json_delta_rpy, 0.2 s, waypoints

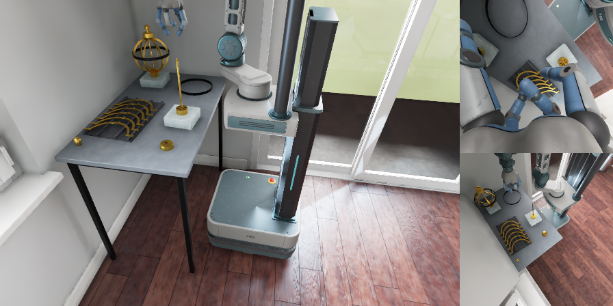R 445 -90 1119, 0 0 -100, 0 100 0, 84, tips 0 -126 136, 26 0 158, 0 -23 123, -26 0 158. Base. Camera -45 1116 1457, 14 -77 -62, -98 -20 2

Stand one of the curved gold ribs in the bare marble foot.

{"arm": {"position": {"x": 5.2, "y": -1.7, "z": -1.1}, "rotation": {"roll": 0.5, "pitch": -0.5, "yaw": 0.5}, "thumb": {"thumb_x": 0.0, "thumb_y": -0.2, "thumb_z": -0.2}, "index": {"index_x": -0.4, "index_y": 0.0, "index_z": -0.1}, "middle": {"middle_x": 0.0, "middle_y": -1.0, "middle_z": -5.0}, "ring": {"ring_x": 0.4, "ring_y": 0.0, "ring_z": -0.1}}}
